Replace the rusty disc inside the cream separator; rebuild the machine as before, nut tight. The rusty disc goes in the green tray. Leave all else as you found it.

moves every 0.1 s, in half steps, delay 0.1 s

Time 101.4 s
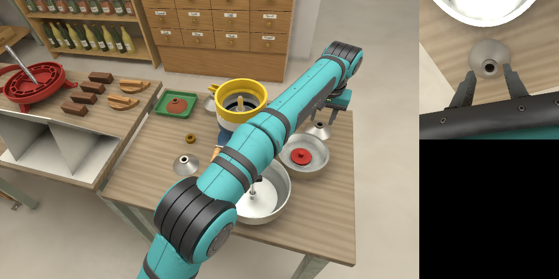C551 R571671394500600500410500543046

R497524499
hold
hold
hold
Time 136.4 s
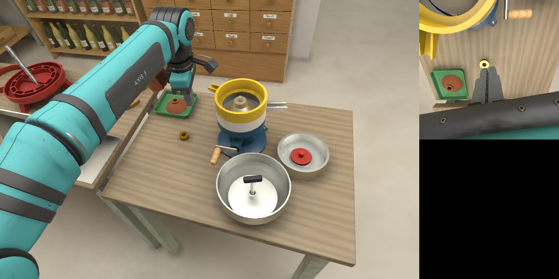C551 R468630388500600500488500401034

R466536516500500500527
R450556522
R439576528
R437592528
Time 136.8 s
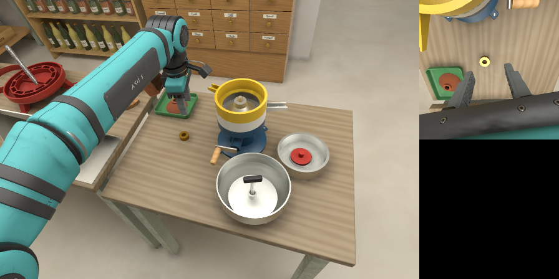C551 R461639392500600500488500401050

R443604529
R457610527
R473608523
R486600518
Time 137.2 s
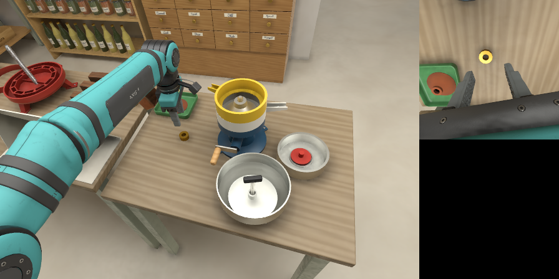C551 R453657397500600500488500401050

R495578511
R499554506
R500528502
hold
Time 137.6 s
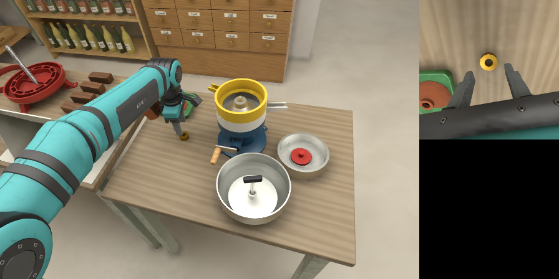C551 R453669399500600500488500401050

hold
hold
R498508498
R500520498
R500538498
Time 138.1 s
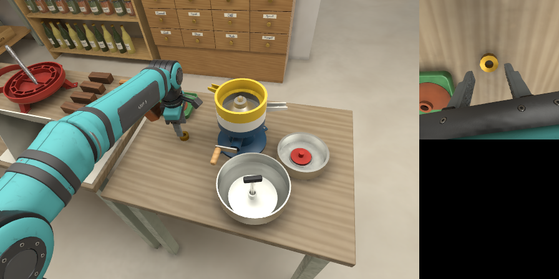C551 R453670398500600500488500401050

R500550500
R500548500
R500538498
R500522498
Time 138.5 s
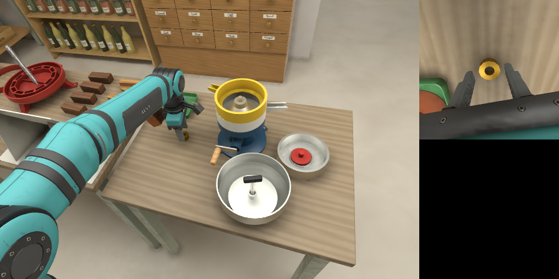C551 R453678399500600500488500401050

hold
hold
hold
hold
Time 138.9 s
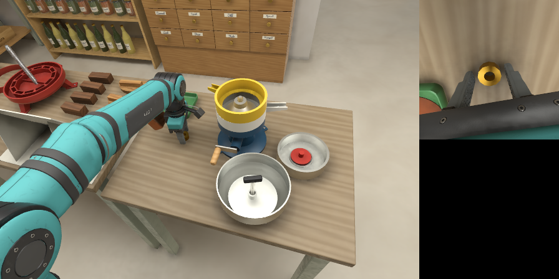C551 R453680399500600500488500401050

R498498498500500498460
R498498498500500498460
R498496498500500500460
R500496498502500500490
R500490498502500500490
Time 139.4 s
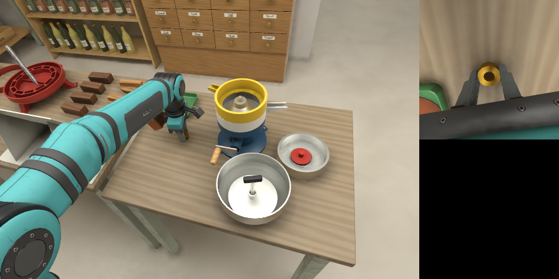C551 R453680399500600500488500401033

R500478498500500500490
R500452498
R500420500
R502390500
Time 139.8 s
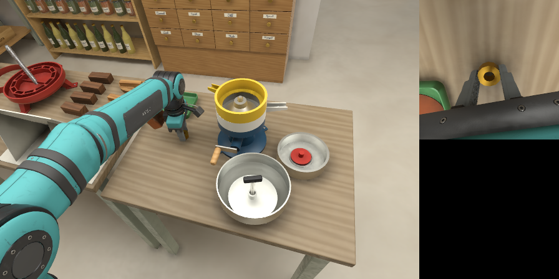C551 R453676399500600500488500401033

R504372500
R510364501500498500500
R518364502500494500500
R532366500500486500500
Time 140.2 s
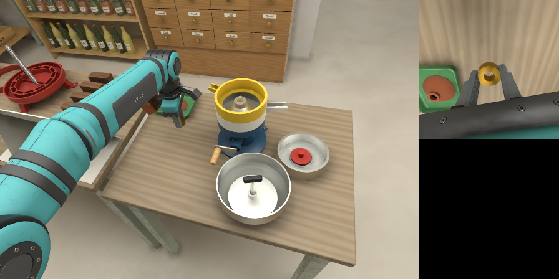C551 R454655399500600500489500401033

R550372499500476500500
R568380496500468500500
R584392492500462500500
R600408486500458498500
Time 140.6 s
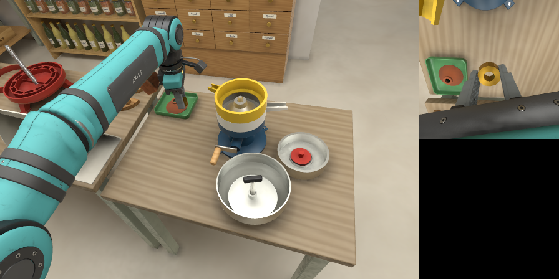C551 R465632399500600500506500400033

R611422480500456498500
R620440476500456498500
R626458471500456500500
R624478466500458500500
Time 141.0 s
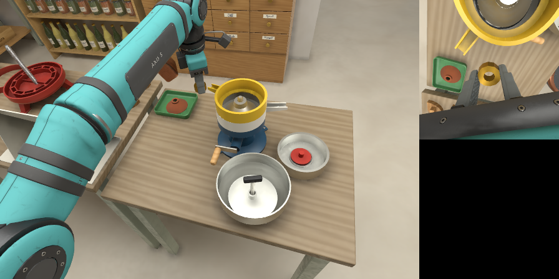C551 R482622396500600500528500404033

R619500465501464498500
R598512470499472497500
R570518477499480497500
R541514485
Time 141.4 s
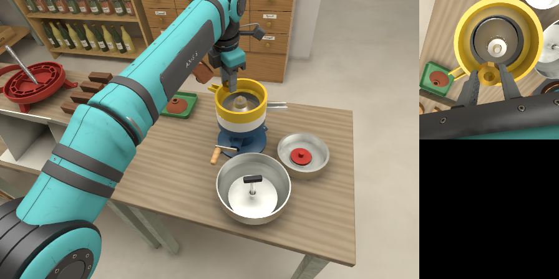C551 R501622391500600500547500412033

R518508492500494500500
hold
hold
hold
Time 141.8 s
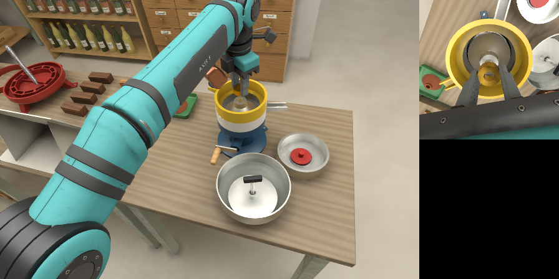C551 R505624390500600500550500414033

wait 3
R496496500
hold
hold
R497496498
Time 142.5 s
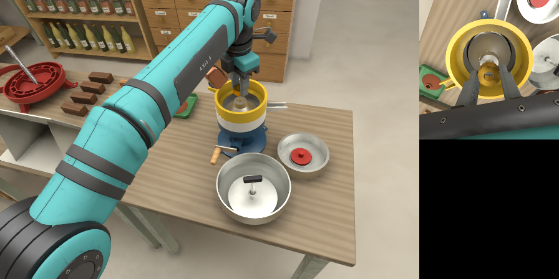C551 R505624390500600500550500414033

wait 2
R498504499
R499514497
R499522497
R499526497
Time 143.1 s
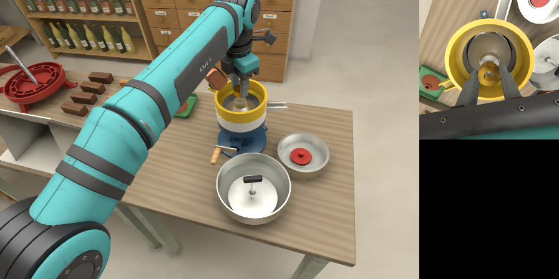C551 R505626390500600500550500414033

R497524498
R497522498
hold
R498504499
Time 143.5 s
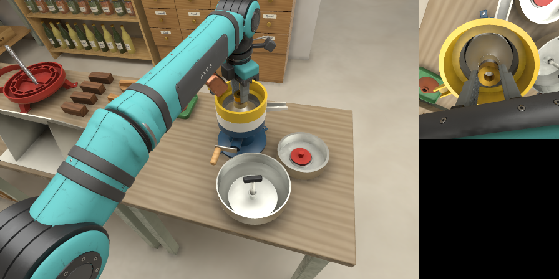C551 R505630390500600500550500414033

hold
hold
hold
R497496498500524500500
R497496498500552500500
